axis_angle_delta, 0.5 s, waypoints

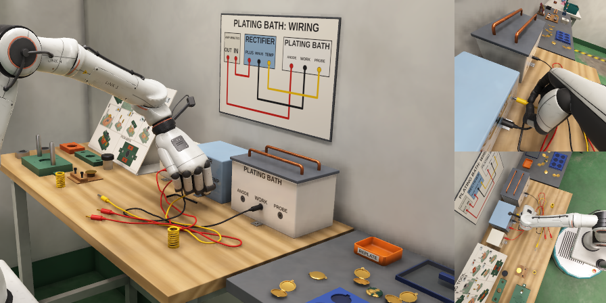R 667 38 836, 32 15 -93, -4 -98 -18, 0, tips 25 55 154, 27 76 155, 9 62 93, -14 59 83, -31 58 75. Base. Camera -134 -1063 1323, 61 75 -26, 78 -63 2

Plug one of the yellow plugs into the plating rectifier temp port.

position: 1.2 0.0 0.2; rotation: -0.18 0.94 -0.29 0.2; thumb: 0.1 1.6 -0.8; index: 0.3 -1.5 -0.8; middle: 0.0 0.0 0.0; ring: 0.0 0.0 -0.1; little: 0.1 0.0 0.0
base: 0.0 0.0 0.0
